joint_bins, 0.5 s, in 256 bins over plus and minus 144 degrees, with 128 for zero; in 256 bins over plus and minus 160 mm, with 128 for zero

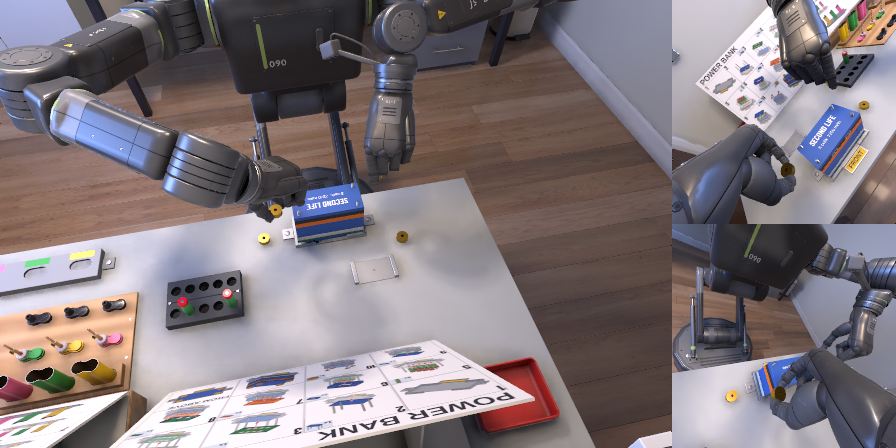R joints 116 30 -100 81 140 -87 -84, 472 -86 131, 0 -1 -100, -69 72 -1, 7, tips 18 31 124, 18 60 126, 7 45 63, -10 43 56, -22 41 51. L joints 131 44 -104 132 76 -68 74, 426 91 132, 0 0 -100, -94 33 1, 7, tips 15 -32 124, 16 -62 125, 6 -45 63, -11 -43 56, -22 -42 51. Torso joints 173. Base. Camera 899 -52 669, -57 8 -82, 19 98 -3

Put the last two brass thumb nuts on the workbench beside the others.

135 140 119 144 118 154 163 0 128 128 128 128 128 128 128 128 128 128 128 128 128 128 128 119 138 130 119 150 140 68 0 129 124 127 129 132 126 128 128 128 128 128 128 128 128 128 129 128 128 128
